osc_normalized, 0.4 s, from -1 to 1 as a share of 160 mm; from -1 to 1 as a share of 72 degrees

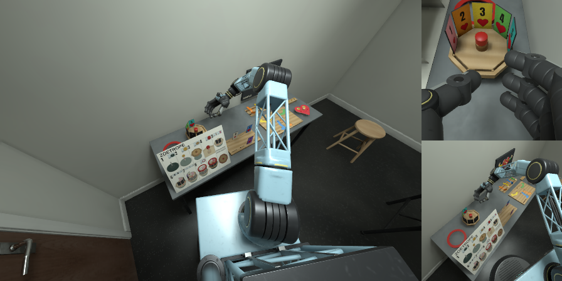R 808 79 173, -29 75 -59, 93 36 0, 26, tips 0 -25 176, 30 24 178, 0 24 178, -30 23 178. Camera 13 193 917, 59 -8 -81, -14 -99 0

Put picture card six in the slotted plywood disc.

[-0.149, -0.552, -0.062, 0.000, 0.000, 0.000, 0.66, 0.000, 0.000, 0.000, 0.000, 0.000, 0.000, 0.000, 0.000, 0.000, 0.000, 0.000, 0.000]
